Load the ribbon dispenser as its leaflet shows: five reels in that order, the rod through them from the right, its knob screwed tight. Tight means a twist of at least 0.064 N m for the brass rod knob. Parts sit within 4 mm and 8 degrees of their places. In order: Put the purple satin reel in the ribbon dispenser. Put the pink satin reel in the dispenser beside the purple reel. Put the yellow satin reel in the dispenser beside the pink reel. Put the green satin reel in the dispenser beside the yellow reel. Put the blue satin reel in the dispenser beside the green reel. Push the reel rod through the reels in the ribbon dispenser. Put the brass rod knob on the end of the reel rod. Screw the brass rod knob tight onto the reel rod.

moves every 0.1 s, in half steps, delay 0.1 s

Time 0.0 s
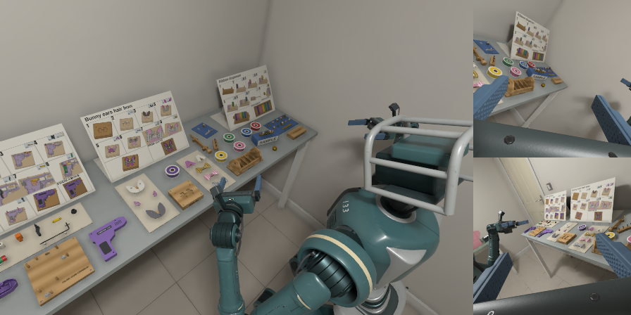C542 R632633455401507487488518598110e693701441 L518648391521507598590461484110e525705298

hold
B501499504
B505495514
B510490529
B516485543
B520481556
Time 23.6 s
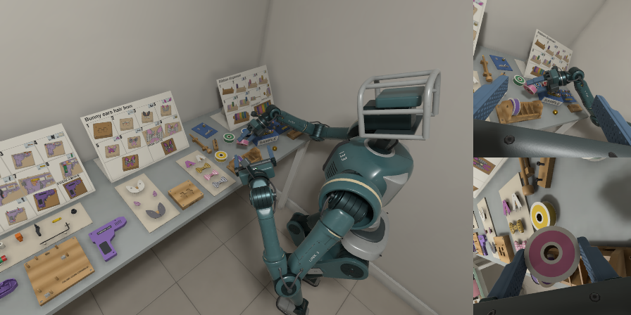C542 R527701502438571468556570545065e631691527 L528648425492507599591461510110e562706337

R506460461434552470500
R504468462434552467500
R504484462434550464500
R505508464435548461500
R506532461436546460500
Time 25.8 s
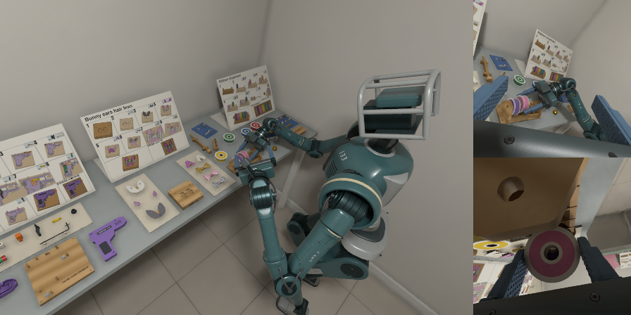C542 R529711482444562444571500429065e629706510 L528648425492507599591461510110e562705337

R500514500
hold
R500502500
hold
hold
R500500500500500500512
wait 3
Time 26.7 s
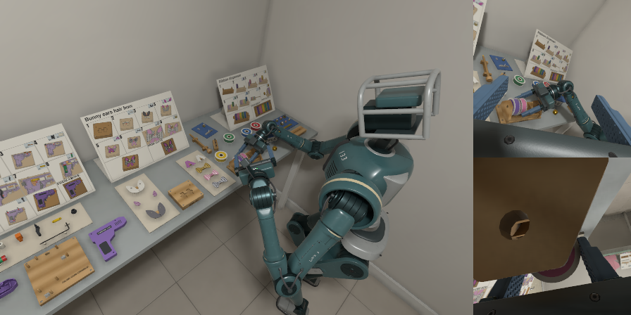C542 R529714482444562445571500429065e630707509 L528648425492507599591461510110e562705337

hold
hold
R500492500
R500476500
R498456501504494505500
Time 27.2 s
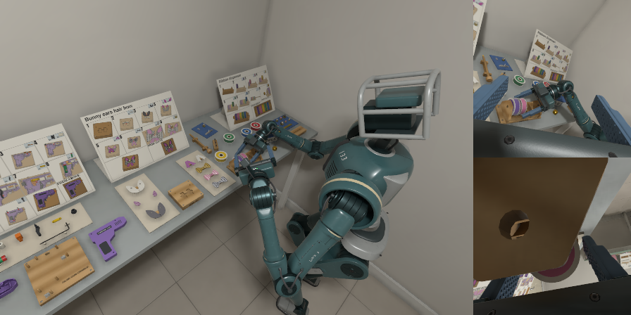C542 R529713482444562445571500429077e629707510 L528648425492507599591461510110e562705337

R495440504512488511500
R490428506524478519500
R487422509536468527500
R482424513546456534500
R479436516551448540500
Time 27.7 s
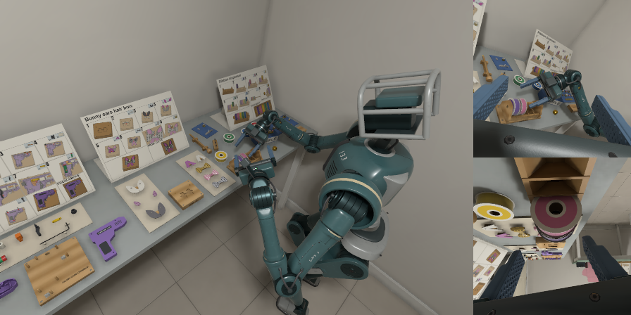C542 R527696484444564447580525446077e621696516 L528648425492507599591461510110e562705337

R476458515557444544500
R476482515557444544500
R476506515558442542500
R478526517557440541500
R476540515558438539500e493494501
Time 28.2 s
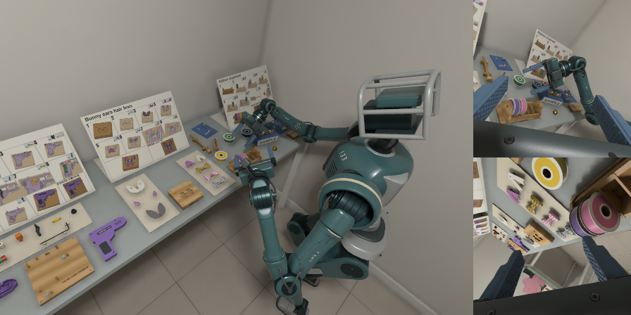C542 R522689488445568451576564504077e617688520 L528648425492507599591461510110e562705337

R475546517558438539500
R475546517557438538500
R478548517556436536500
R478544517556434536500
R476538515557434535500
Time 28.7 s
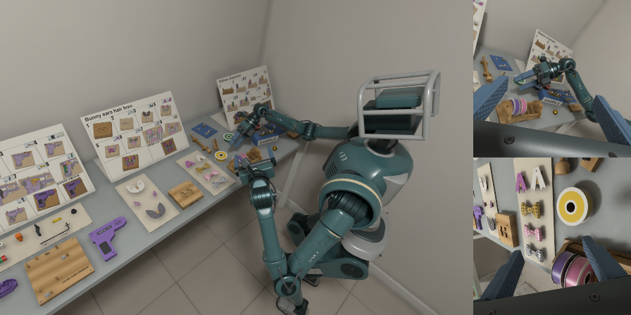C542 R515700492447573457531564570077e615686520 L528648425492507599591461510110e561706337

R476528515556434534500
R476520515554434532500
R478512517549438529500
R481508514545444524500
R485504510537454521500
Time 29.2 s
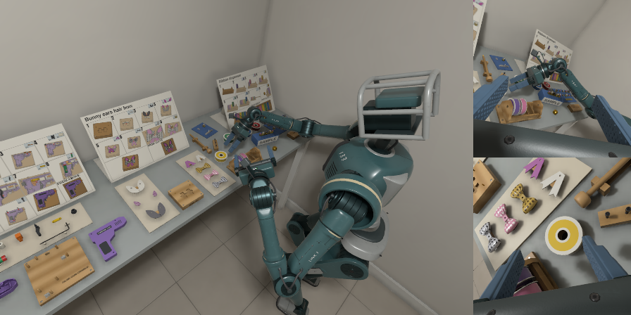C542 R509708496449577462467523591077e611681520 L528648425492507599591461510110e562706337

R490500506526468515500
R494502505515480508500
hold
hold
hold
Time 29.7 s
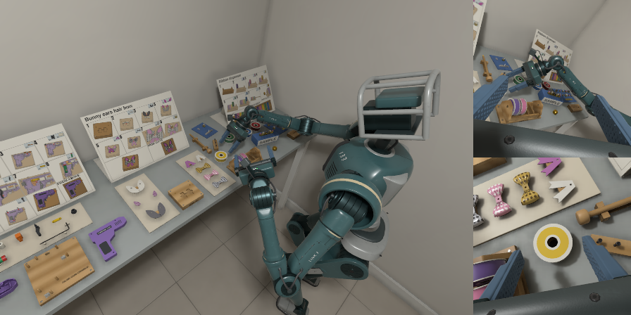C542 R507708498450579464442500582077e608678519 L528648425492507599591461510110e562706337

R492514494
R484530488
R480544483
R478546484
R485542489
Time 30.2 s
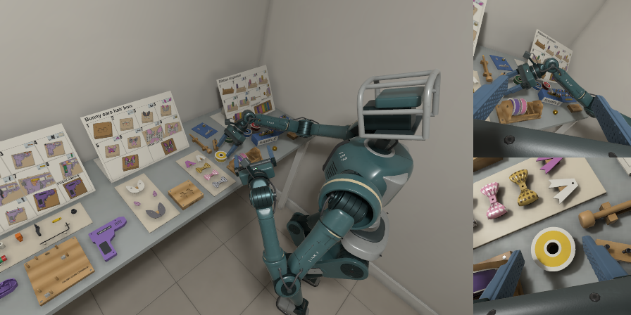C542 R504715495450579464442500582077e606679516 L528648425492507599591461510110e562706337

R492534494
R497526497
R500518500
R500508500
hold
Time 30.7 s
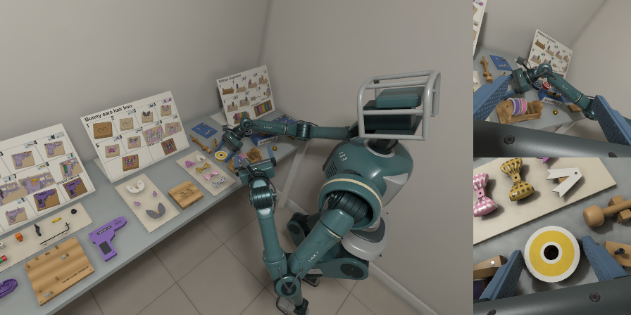C542 R502722494450579464442500582077e605682513 L528648425492507599591461510110e562706337

hold
hold
R498500501500500500484
hold
hold
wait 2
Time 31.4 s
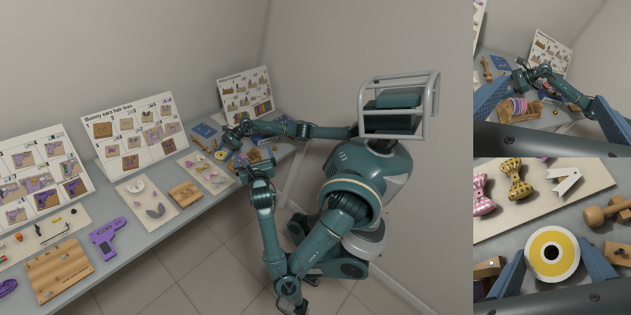C542 R502722494450579464443500582065e605682513 L528648425492507599591461510110e562706337

hold
R503494500499502498495
R504486499496506498500
R509476498488516495500
R516466497480528489500
R521458497467540481500e518508511
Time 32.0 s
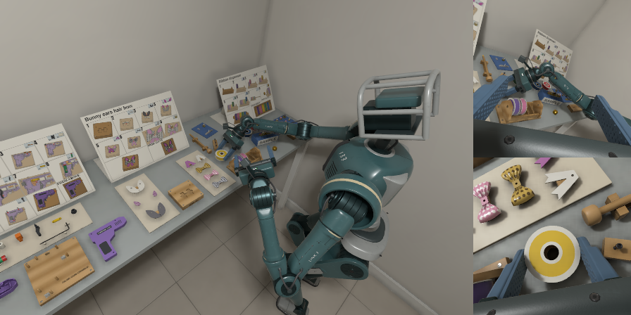C542 R503719494449578464449507586065e606682514 L528648425492507599591461510110e562706337

R527452495458554476500
R533452492448562471500
R536448493446568468500
R536450495444566466500
R536448495443566465500
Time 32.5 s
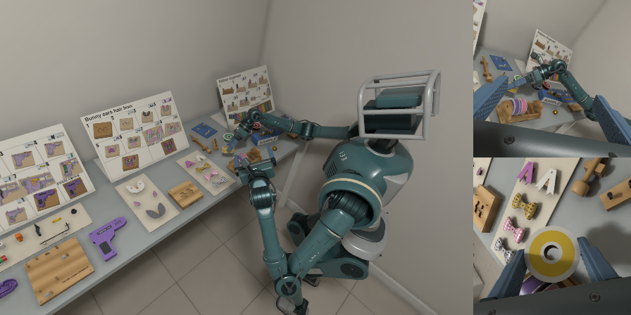C542 R511706492447575459503549587065e612684518 L528648425492507599591461510110e562706337

R536448493442566463500
R536450493442566463500
R536450493442564461500
R536452495440562459500
R534452494440562459500e510512499
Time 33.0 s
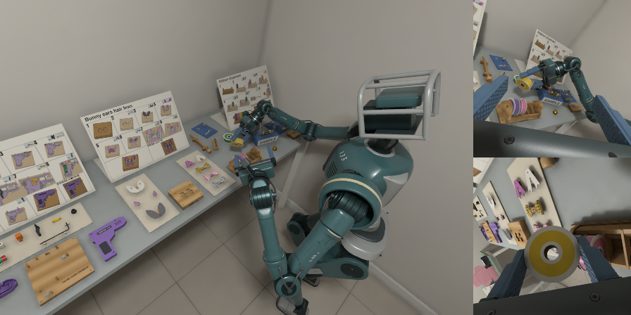C542 R520692491446570453562571534065e617687521 L528648425492507599591461510110e562706337

R536454493442562458500e509514498
R535454491442560458500
R534454494441558456500
R533462495443554456500
R530480495449548460500
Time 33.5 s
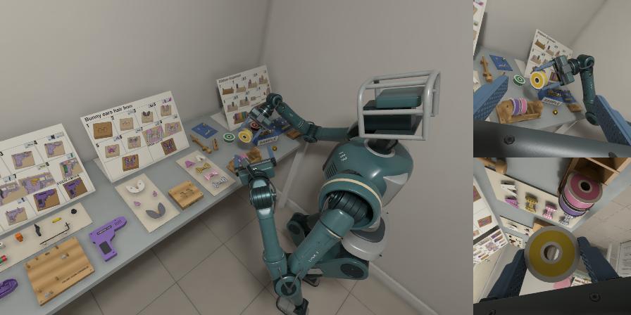C542 R529680490445565448583540461065e619689521 L528648425492507599591461510110e562706337

R524506495458540467500
R519532497468530475500
R511562498479520481500
R507586499488512489500e537546478
R504594499493506495500e537546476
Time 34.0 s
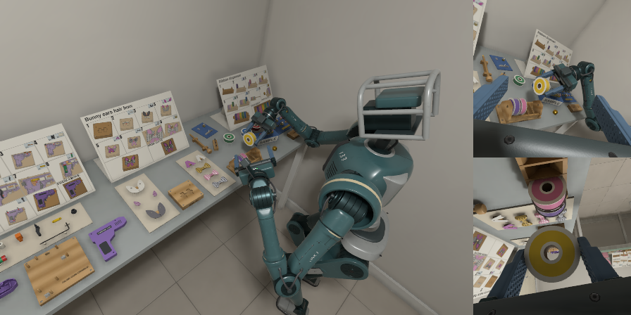C542 R535687489445562445573504432065e625696520 L528648425492507599591461510110e562706337

R503586500495504497500
R501568502
R500548500499502498500
R500526500
R500512500
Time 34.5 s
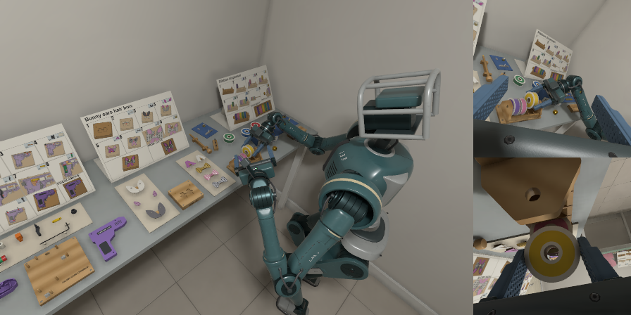C542 R535706489444562444571500430065e633705515 L528648425492507599591461510110e562706337

hold
hold
hold
R497502497499502498500
R496508495
R498514494500502500500
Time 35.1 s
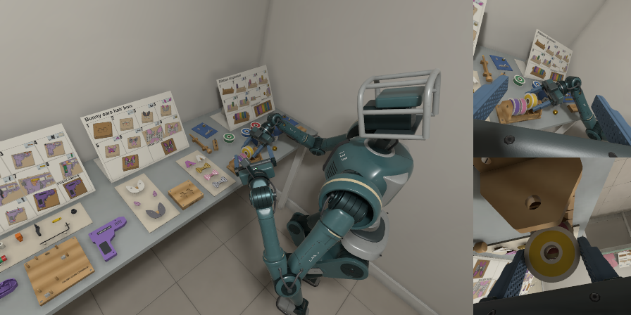C542 R535707488445562444571499429065e633705514 L528648425492507599591461510110e562706337

R499516496
R499520498
R500526500
R500524500
R500518500
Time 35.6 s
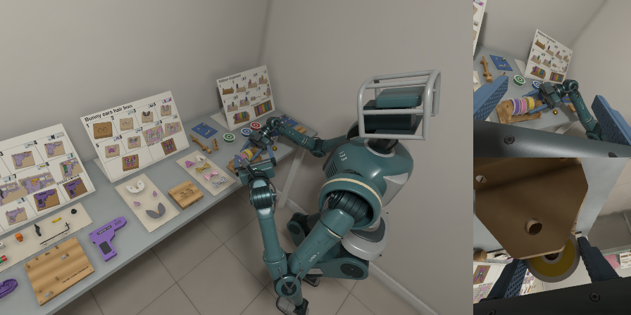C542 R535712488444562445570500429065e634707513 L528648425492507599591461510110e562706337

R500510500
hold
hold
R500500500500500500512
hold
hold
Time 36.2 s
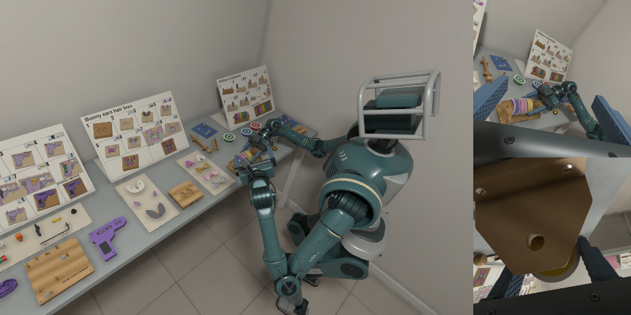C542 R535714488444562445570500429067e635707513 L528648425492507599591461510110e562706337

hold
R500498500
R500484500
R498466501
R497444505507498505500
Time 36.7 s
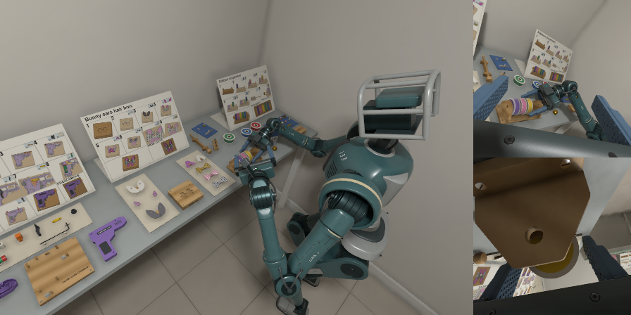C542 R535712488444562445570500429077e635707513 L528648425492507599591461510110e562706337

R495426512515494511500
R493410519526488517500
R488402526534484524500
R485400532542480527500
R483406539549478529500e465442530
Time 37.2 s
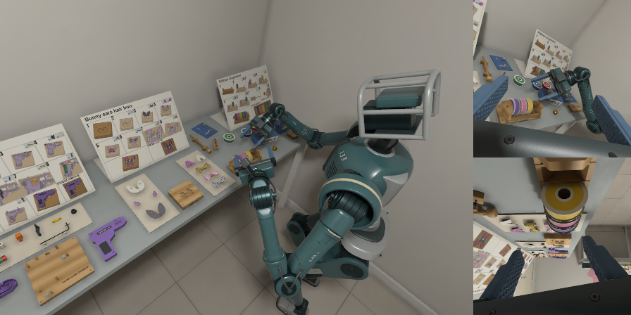C542 R532690492440564452575524438077e628698520 L528648425492507599591461510110e562706337

R481426543555476529500
R481458543558472527500
R481498545562470523500
R480528550567468522500
R481554551568466518500
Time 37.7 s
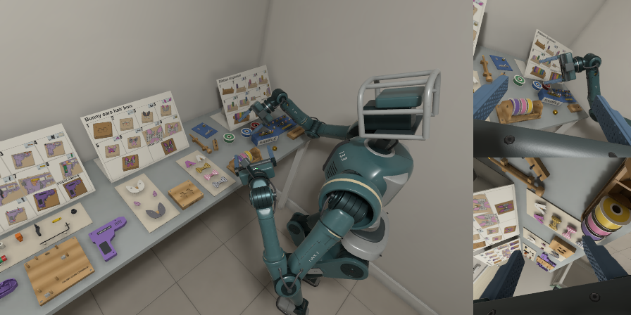C542 R528679504434569471575564481077e624686527 L528648424492507599591461510110e562706337

R479570552571464515500
R479580552572462509500
R481582554571462505500
R481576554571460499500
R481566554571458496500
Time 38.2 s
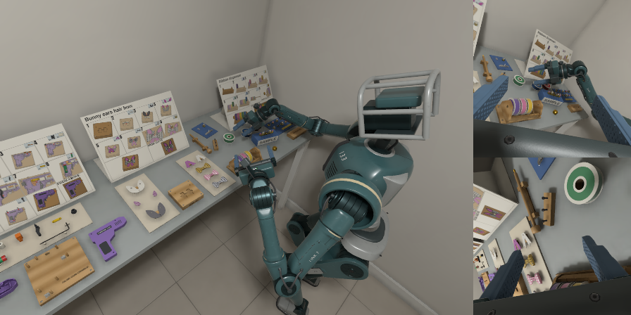C542 R522698517433574494563562547077e628685530 L528648425492507599591461510110e562706337

R481548554570456492500
R484534551566458488500
R485518547558462484500
R486508539549466484500
R491502529536474487500
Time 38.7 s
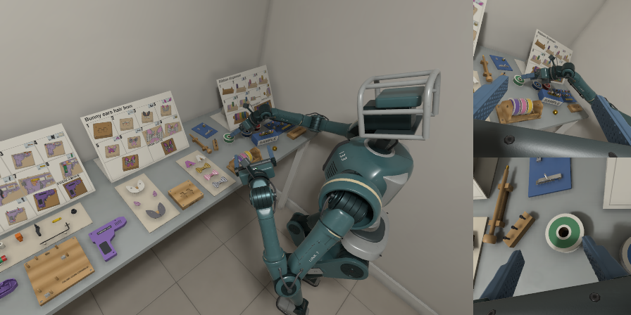C542 R518708530439578513540516590077e625680531 L528648425492507599591461510110e562706337

R494502518523482490500
R498502510512492495500
hold
hold
hold
R491514502
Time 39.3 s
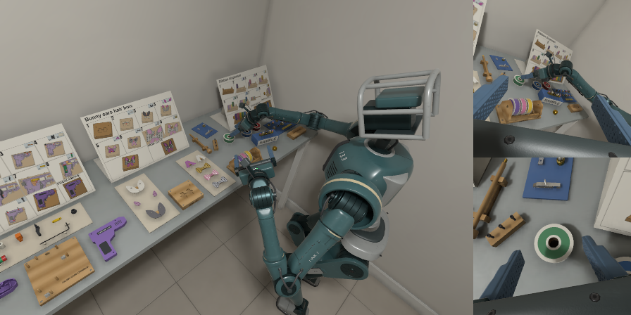C542 R517708534442579519530500595077e623676531 L528648425492507599591461510110e562706337

R481530506
R475544508
R475546508
R483542504498500501500
R491534502
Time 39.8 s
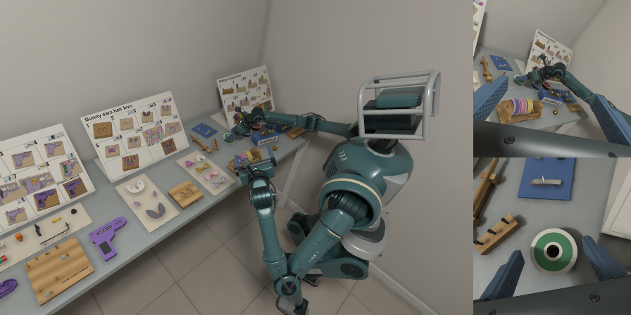C542 R512717535442579519530500595077e619678528 L528648425492507599591461510110e562706337

R498524501
R498516501
R500510500
hold
hold
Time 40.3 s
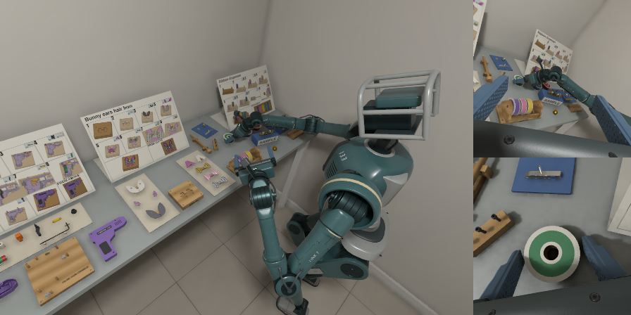C542 R511722535441579518530501595077e619680527 L528648425492507599591461510110e562706337

hold
R500500500500500500484
hold
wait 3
R500500500500500500495
R502494499
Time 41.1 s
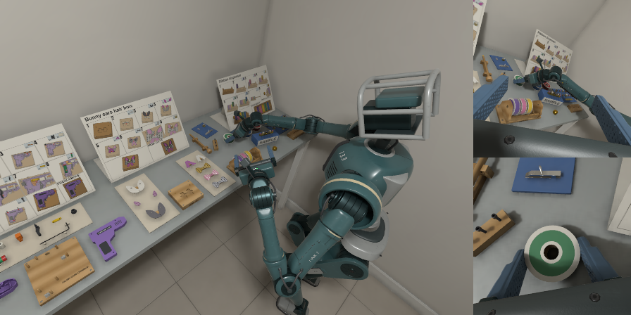C542 R511722535441579518530500595065e619681527 L528648425492507599591461510110e562706337

R506486495496502501500
R518476484488508505500
R533472471481514509500
R551470455469522511500
R565466441458530513500
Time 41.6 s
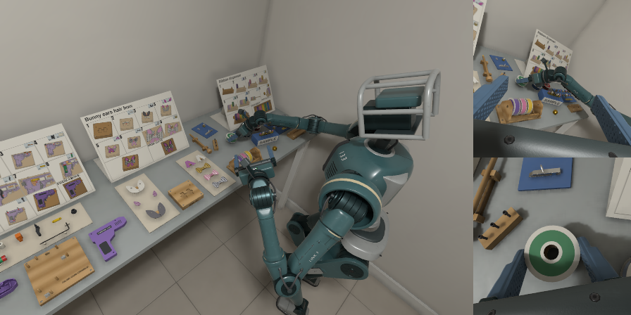C542 R516717531439578515537511592065e623681529 L528648425492507599591461510110e562706337

R573464434448534513500
R571458433442536513500
R564448436437538510500
R554436440434538507500
R544428443430538502500
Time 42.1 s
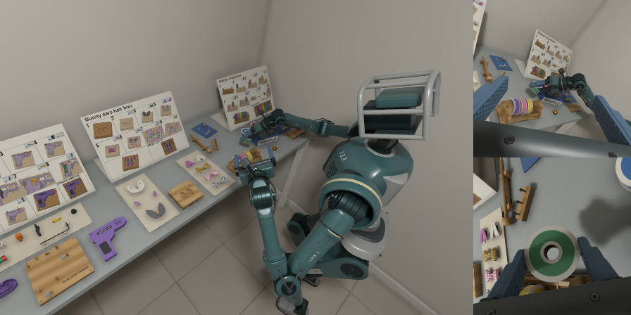C542 R533705515433574498559554560065e639688533 L528648425492507599591461510110e562706337

R536422447426540498500
R533422450427538492500
R532426451427536489500
R529438454429534485500
R524458458429532479500
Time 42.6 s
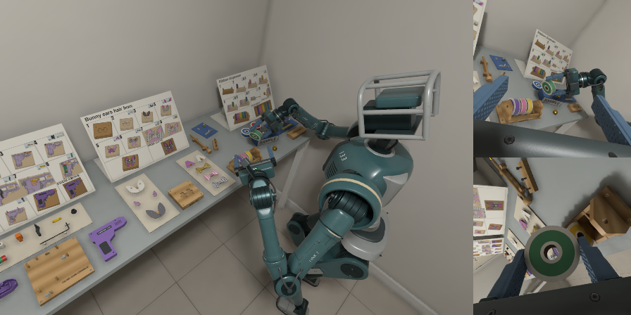C542 R543686502432569476572569494065e640690532 L528648425492507599591461510110e562706337

R515486466434530476500
R505518475438528474500
R493550482444526472500
R482574489448524471500
R479584494455520473500
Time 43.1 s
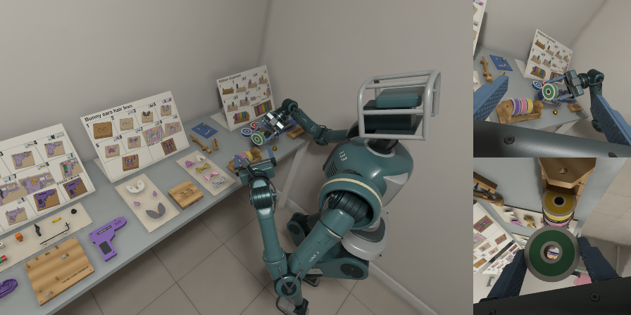C542 R545689495438564455576534445065e639696526 L528648425492507599591461510110e562706337

R480578496462516475500
R485562498470514478500
R490546498480510483500
R494526500489506491500
hold
